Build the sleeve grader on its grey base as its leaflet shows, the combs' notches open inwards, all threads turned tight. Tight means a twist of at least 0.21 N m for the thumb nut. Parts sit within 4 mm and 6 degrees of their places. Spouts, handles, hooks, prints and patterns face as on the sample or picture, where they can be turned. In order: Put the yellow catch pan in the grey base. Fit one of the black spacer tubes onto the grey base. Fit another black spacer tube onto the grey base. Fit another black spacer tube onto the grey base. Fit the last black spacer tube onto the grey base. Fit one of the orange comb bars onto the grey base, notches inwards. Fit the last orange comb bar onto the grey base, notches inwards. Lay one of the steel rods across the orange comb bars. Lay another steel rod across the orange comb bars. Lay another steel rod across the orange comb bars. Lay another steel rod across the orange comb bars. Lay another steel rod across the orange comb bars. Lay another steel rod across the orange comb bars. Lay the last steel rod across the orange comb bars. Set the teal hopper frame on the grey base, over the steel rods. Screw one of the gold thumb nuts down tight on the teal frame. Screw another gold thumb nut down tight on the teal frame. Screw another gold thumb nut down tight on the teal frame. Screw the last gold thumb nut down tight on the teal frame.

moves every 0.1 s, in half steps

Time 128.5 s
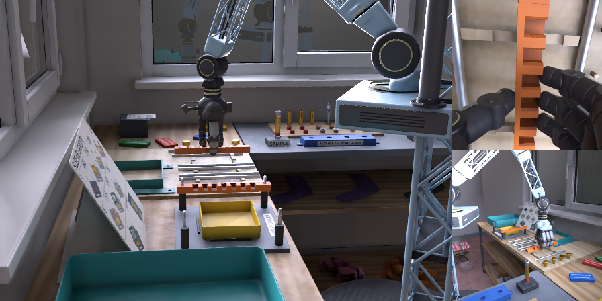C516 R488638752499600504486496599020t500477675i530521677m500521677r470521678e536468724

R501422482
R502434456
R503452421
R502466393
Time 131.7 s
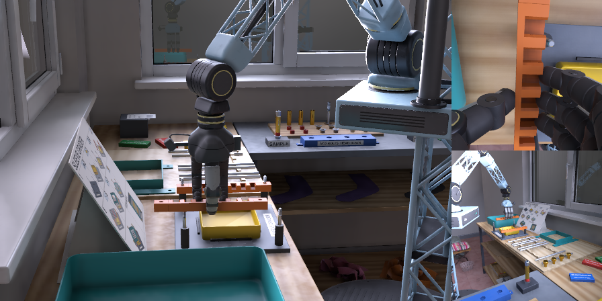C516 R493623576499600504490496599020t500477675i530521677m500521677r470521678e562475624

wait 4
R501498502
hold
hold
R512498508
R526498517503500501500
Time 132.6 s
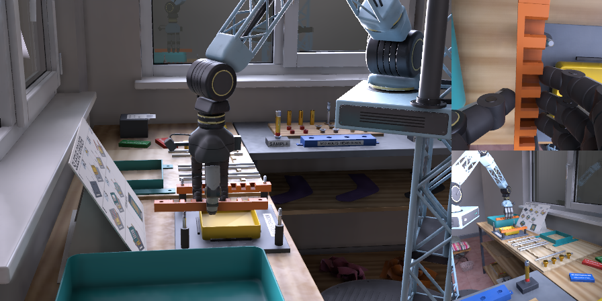C516 R494623577499600504490496599020t500477675i530521677m500521677r470521678e562474624

R547500531504498500500
R557502535506498500500
R550508532
R532510521504500498500
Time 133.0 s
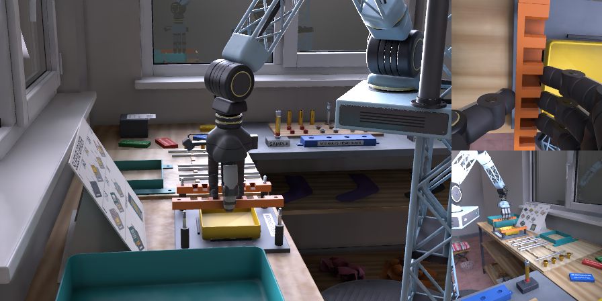C516 R504624583499600507489493599020t500477675i530521677m500521677r470521678e568470625

R515508509
hold
hold
hold
hold
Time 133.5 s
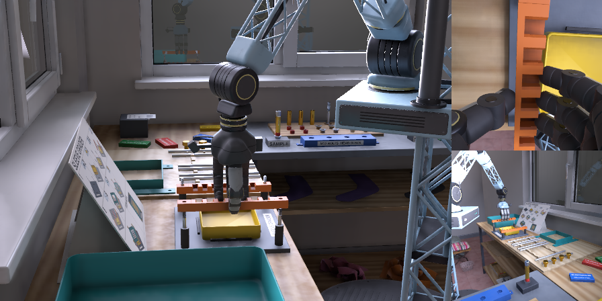C516 R505625584500600508489492599020t500477675i530521677m500521677r470521678e568470624

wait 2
R500502500501502502500
R500506500
R500510500
R501510502
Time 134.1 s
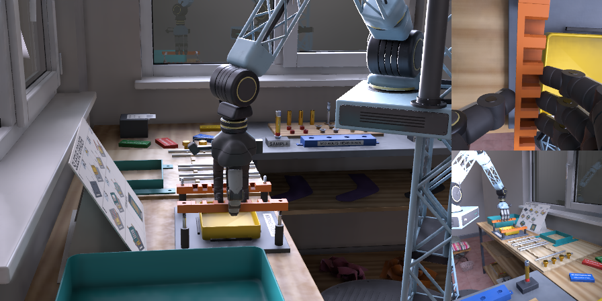C516 R505627584499600508490492599020t500477675i530521677m500521677r470521678e568471623

R501510502
R500510500
R500510500
R500510500
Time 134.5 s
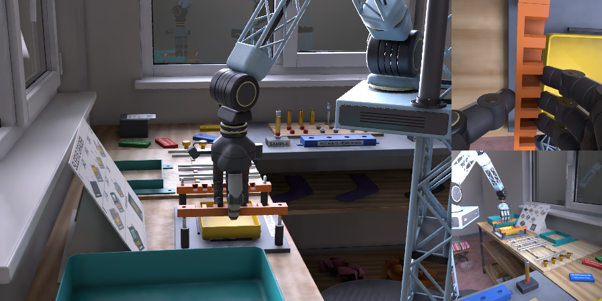C516 R505629584499600508490492599020t500477675i530521677m500521677r470521678e567472622

R500510500
R500510500
R501510502
R503510501
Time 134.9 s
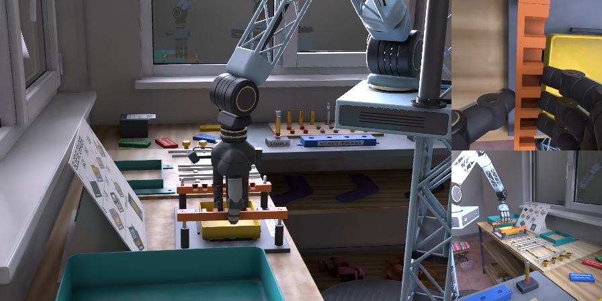C516 R505632584499600508490492599020t500477675i530521677m500521677r470521678e566474621

R500510500
R500510500
R500510500
R501510502
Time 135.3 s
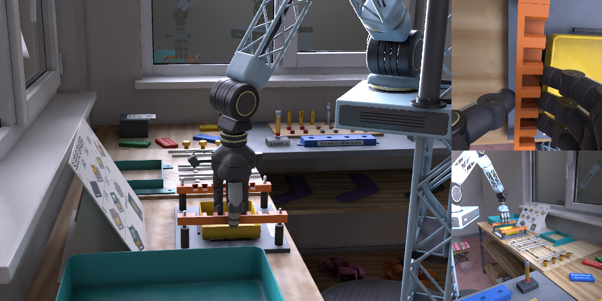C516 R505634584499600508490492599020t500477675i530521677m500521677r470521678e566475620

R500510500
R500510500
R500510500
R501506502
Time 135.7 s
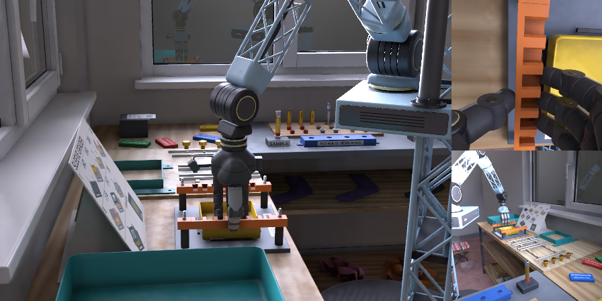C516 R505637584499600508490492599020t500477675i530521677m500521677r470521678e565477620

R500498500
hold
hold
R501498502
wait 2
R501500502t500510497i500494498
Rt500504499i500497499m500498499r500497499
Rt500499500i500501500m500501500r500501500
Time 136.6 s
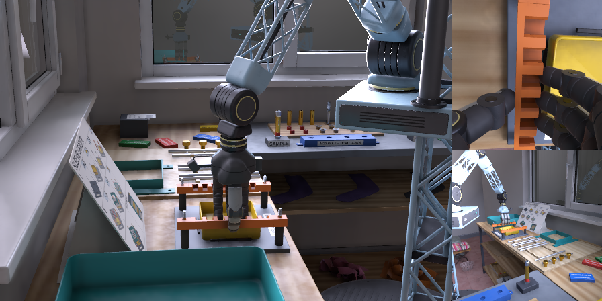C516 R505637584499600508490492599021t500476675i530521677m500521677r470521678e565477620

hold
Ri500501500m500501500r500501500
Rt500499500i500501500m500501500r500501500
Rt500498500i500502500m500502500r500502500
Rt500495500i500505500m500506500r500505500
Rt500494500r500505500
Rt500496500
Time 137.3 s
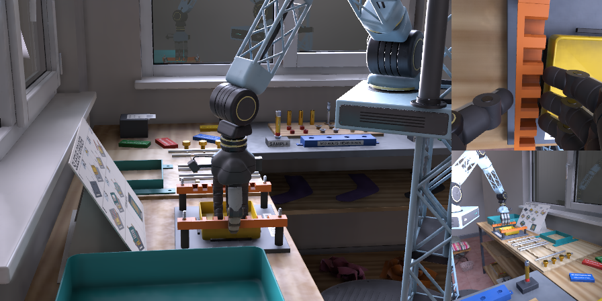C516 R505637584499600508490492599032t500472675i530527678m500527678r470527678e565477620

hold
Ri500501500
hold
R502490499
R502478499
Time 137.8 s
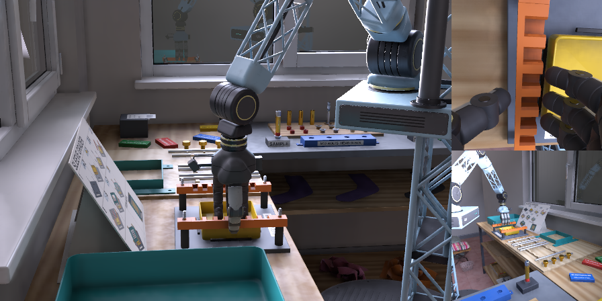C516 R505636584499600508490492599035t500470675i530528678m500528678r470528678e565477620

R500468500
R500466500
R500476500
hold
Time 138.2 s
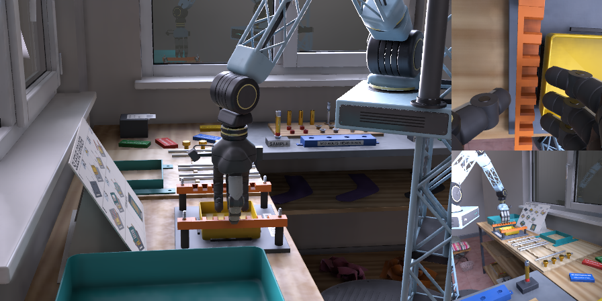C516 R505630584499600508490492599035t500470675i530528678m500528678r470528678e567473622

hold
hold
hold
R499486509t500502500i500498500m500499500r500498500
R497474520t500505500i500495500m500495500r500495500
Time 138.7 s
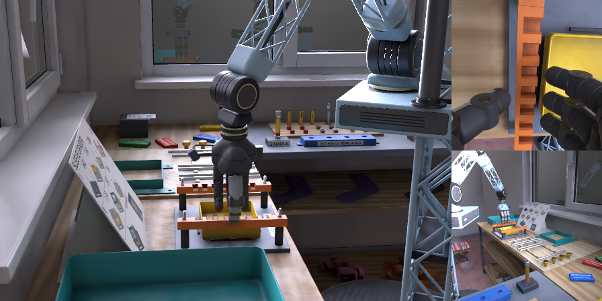C516 R505630584499600508490492599035t500470675i530528678m500528678r470528678e567473622

R495468552t500508500i500491500m500492500
R494476580t500504500i500496500m500496500r500495500
R492484603t500504500i500496500m500496500r500495500
R491492611500498500500t500504500i500497500m500496500r500495500
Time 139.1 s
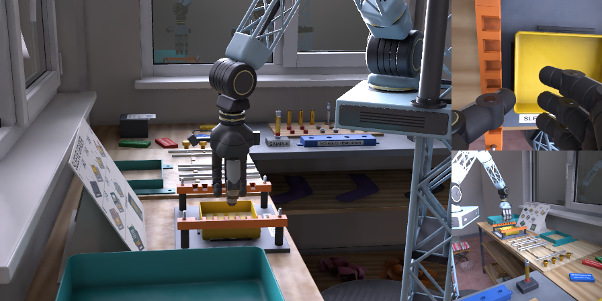C516 R504624598499600508490492599023t500476675i530522678m500522678r470522678e567466631

R490498614t500503500i500498500m500499500r500499500
R490500614500498500500t500500501r500499500
R490500614t500500501m500501500
R490498614t500505498i500497499m500497499r500496499
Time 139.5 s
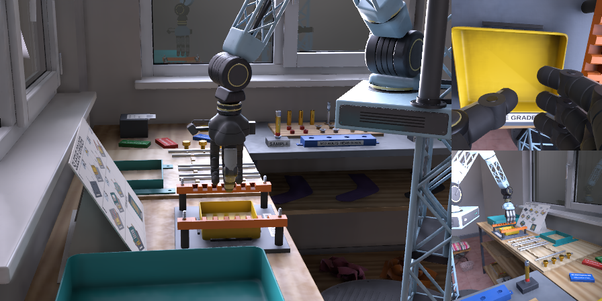C516 R502624621499600507489493599020t500477676i530520678m500521678r470520678e563460642

R490500614t500502500i500499500m500499500r500499500
R489500612t500502499m500500501
R490500614500498500500t500505499i500498500m500499500r500498500
R490500614t500499500i500501500m500501500r500501500
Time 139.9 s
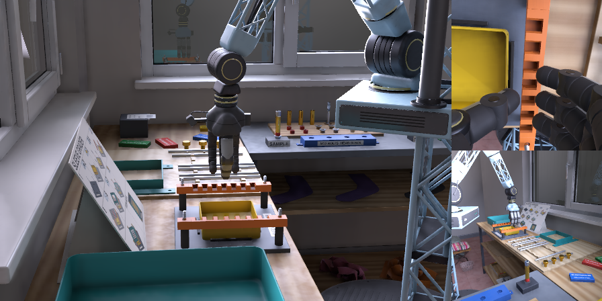C516 R500624644499600507488493599016t500481675i530518678m500520678r470518678e559457654

R492504613i500500501m500499500r500501500
R491510611t500497501r500501500
R490522610
R491534605m500499500
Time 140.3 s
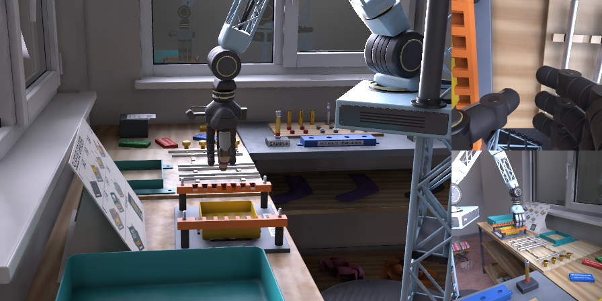C516 R498627667499600507488493599016t500480675i530519679m500519678r470519678e554456666

R491554590
R493566568500498500500
R497562540
R499544518
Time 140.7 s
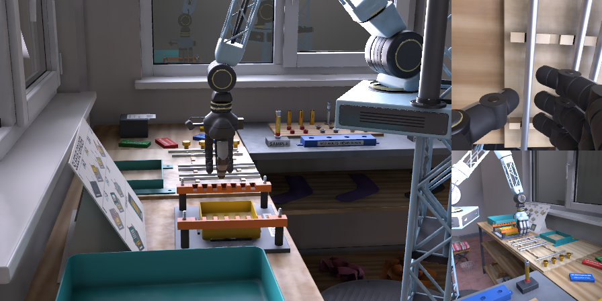C516 R496638682499600507487493599016t500479676i530518679m500519678r470519678e542463674

R501522502
hold
hold
hold
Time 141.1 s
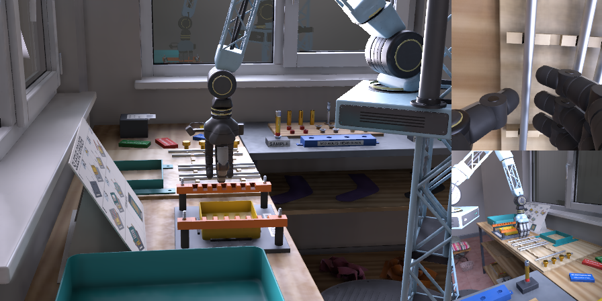C516 R496641682499600507487493599016t500479676i530518679m500519678r470519678e540465674

hold
hold
R500500500
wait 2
R504512500500502500500
R509526501
R510536503
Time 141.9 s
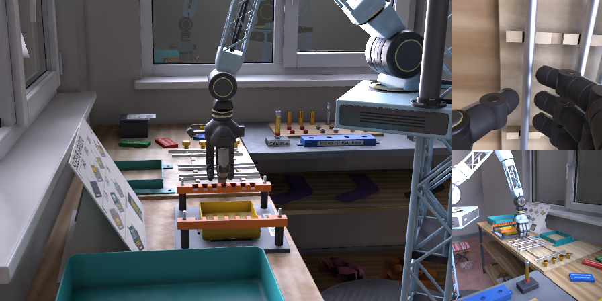C516 R497644682499600507488493599016t500479676i530518679m500519678r470519678e538466673

R507534501
R503520501
hold
R501502502
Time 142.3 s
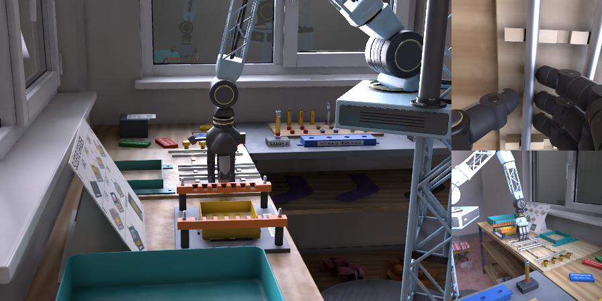C516 R498648682499600507488493599016t500479676i530518679m500519678r470519678e535469673

hold
hold
Rt500503500i500495499m500497500r500497500
Rt500504500i500494499m500495500r500495500
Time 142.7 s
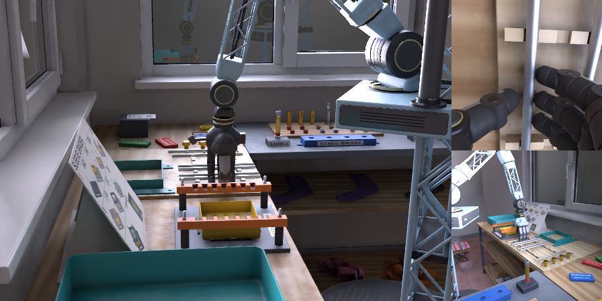C516 R498648682499600507488493599015t500480676i530518678m500518678r470518678e535469673

hold
Rt500504500i500501500m500495500r500495500
Rt500499500m500495500r500495500
Rt500506498i500496499m500497499r500497499
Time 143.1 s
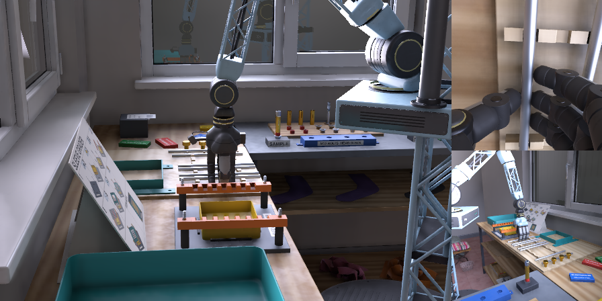C516 R498648682499600507488493599009t500482676i530516678m500514679r470514679e535469673

Rt500513495i500492498m500494497r500494497
Rt500519492i500489496m500491496r500491496
Rm500491496
Rt500518492i500490496m500490496r500490496
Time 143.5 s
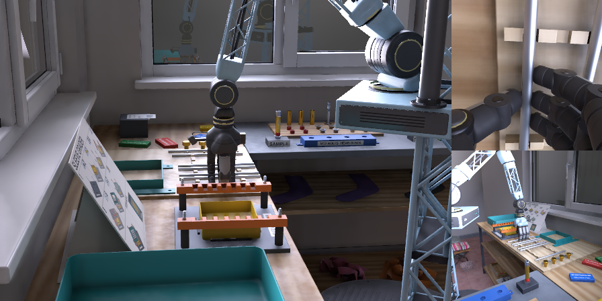C516 R498648682499600507488493599006t500484675i530513678m500513678r470514678e535469673

R500492500
R500476500
R500448500
R502418499e560440510
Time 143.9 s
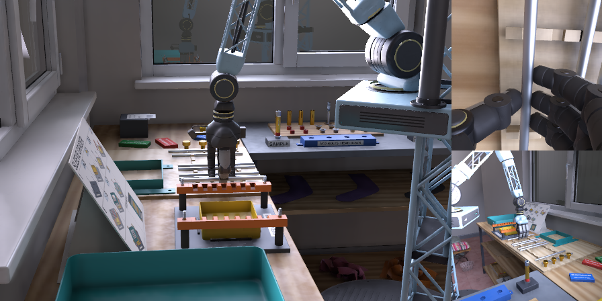C516 R498642682499600507488493599006t500484675i530513678m500513678r470514678e538466673

R498406490500494500500e569436511
R494418474500484500500
R489442457499472498500
R487464442499464498500
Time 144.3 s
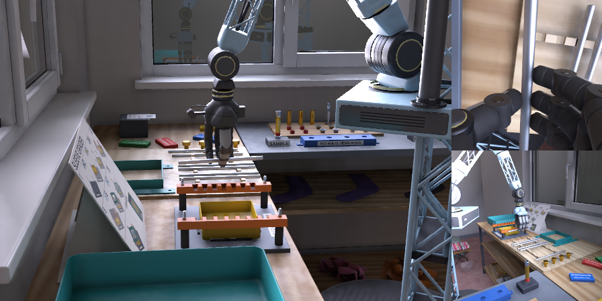C516 R497627676498600506475493597006t500484675i530513678m500513678r470514678e550455675

R486478439499460498500
R487488436497460499500
R484492435497460499500
R485496437497458499500
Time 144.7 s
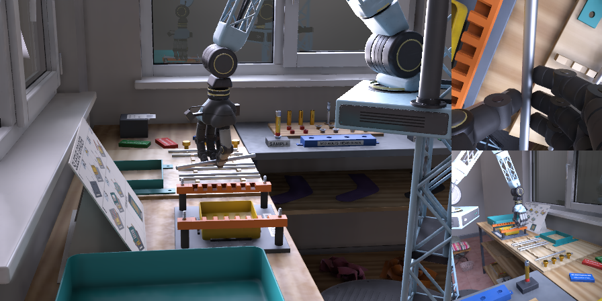C516 R494625665497600505452494587006t500484675i530513678m500513678r470514678e552455672

R486498434497458499500
R486500434497460499500
R487500436497460499500
R487498436497460499500
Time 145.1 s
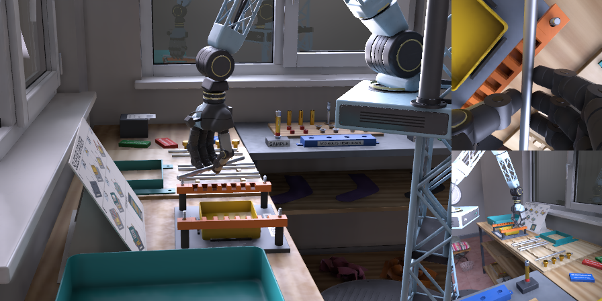C516 R491625650497600503426496567006t500484675i530513678m500513678r470514678e550457670

R485498437497460499500
R485498437497460499500
R484500435499458498500
R487500436499458498500
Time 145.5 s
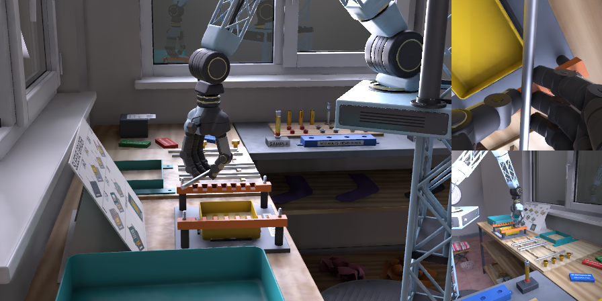C516 R488625637498600502410497543006t500484675i530513678m500513678r470514678e547460668

R487498436497460499500
R487498436497460499500
R484500435499460498500
R484500435499460498500
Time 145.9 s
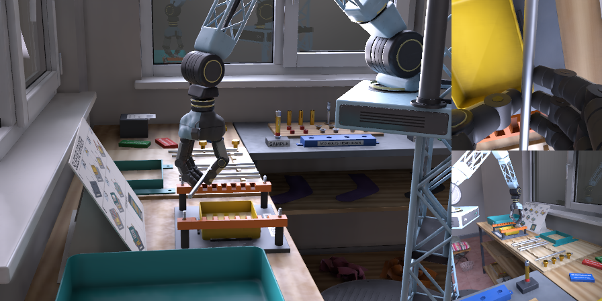C516 R485625624499600501401499516006t500484675i530513678m500513678r470514678e544463666

R486506439499460498500
R487512442497464499500
R490524454497470499500
R494532470500482500500e474532489
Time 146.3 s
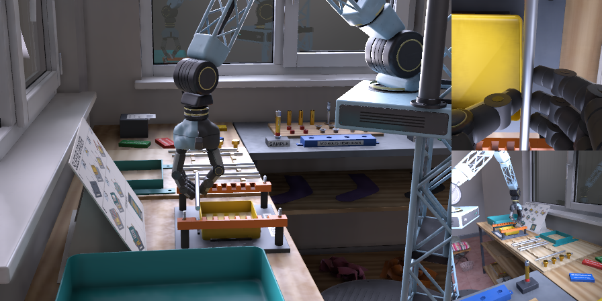C516 R483629613500600500400500492006t500484675i530513678m500513678r470514678e539469663

R497528488500492500500
R500514496
hold
hold
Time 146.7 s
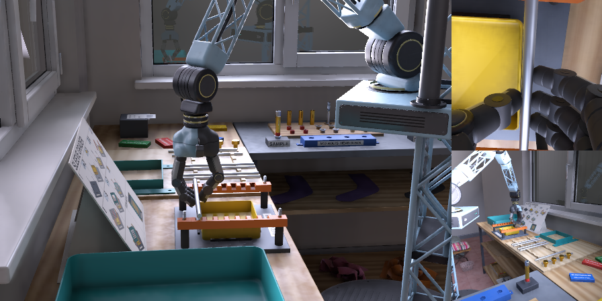C516 R483632612500600500400500490006t500484675i530513678m500513678r470514678e536473662

hold
R499506503
R500516504
R500522504
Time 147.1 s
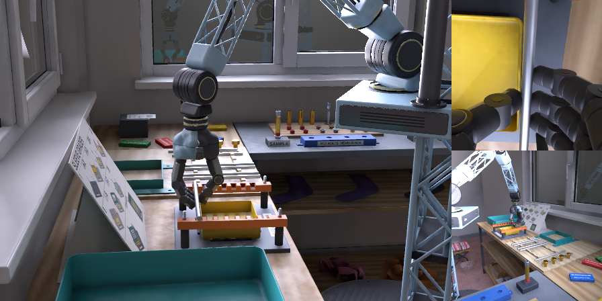C516 R482634612500600500400500490006t500484675i530513678m500513678r470514678e535474662

R501518502501498502500
R500508500
hold
hold
hold
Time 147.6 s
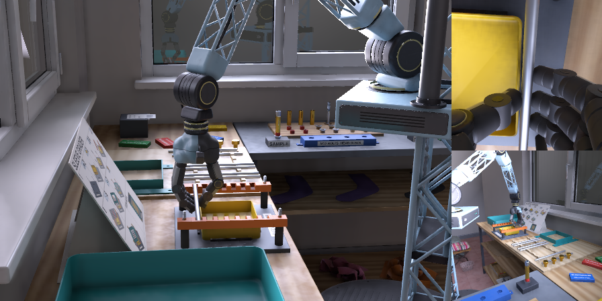C516 R482636612499600501401499490006t500484675i530513678m500513678r470513678e535475661

R500500500t500509496i500495498m500495498r500495498
Rt500499500i500499500m500499500r500499500
Ri500501500m500501500r500501500
hold
